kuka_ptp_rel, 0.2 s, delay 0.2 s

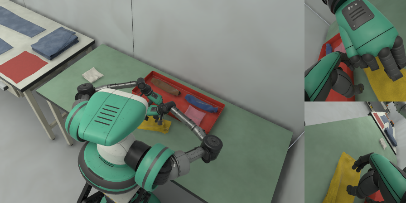R joints 83 31 -90 104 92 -51 -40, 410 65 86, 15 4 -99, -26 97 0, 44, tips 15 17 125, 23 76 125, 6 77 125, -10 40 66, -22 39 60. L joints 65 47 -64 100 87 -61 -32, 494 90 88, 2 0 -100, -26 97 -1, 45, tips 15 -17 124, 24 -77 125, 7 -76 125, -10 -40 66, -21 -39 60. Torso joints 251. Base. Camera -324 -413 1274, 55 36 -76, 57 -82 3

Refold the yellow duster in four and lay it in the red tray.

R: PTP_REL {A1 -0.88, A2 0.09, A3 -1.25, A4 -0.50, A5 -0.58, A6 1.45, A7 -0.81}
R: GRIP(44.0)
L: PTP_REL {A1 -1.38, A2 -0.20, A3 -0.56, A4 -0.31, A5 -0.58, A6 1.31, A7 -0.13}
L: GRIP(44.3)
